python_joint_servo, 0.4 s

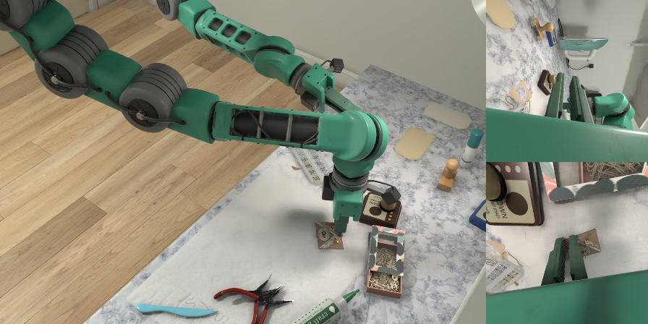R joints -20 35 27 36 139 121 127, 593 -24 4, 0 0 -100, 52 -85 0, 10. L joints -13 -56 58 96 147 23 86, 517 157 127, 98 -6 -18, 13 -44 89, 12. Torso joints 256. Base. Camera 880 -706 876, -44 57 -70, 78 62 1
right.servo_j([-0.342, 0.603, 0.477, 0.628, 2.417, 2.114, 2.211])
right.gripper.move(0.010)
left.servo_j([-0.223, -0.979, 1.014, 1.668, 2.564, 0.402, 1.509])
left.gripper.move(0.012)
torso.move(0.256)
base.move(0.000, 0.000, 0.000)

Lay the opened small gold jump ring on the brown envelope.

right.servo_j([-0.330, 0.537, 0.642, 0.662, 2.281, 2.331, 2.062])
left.servo_j([-0.223, -0.980, 1.014, 1.668, 2.563, 0.401, 1.510])
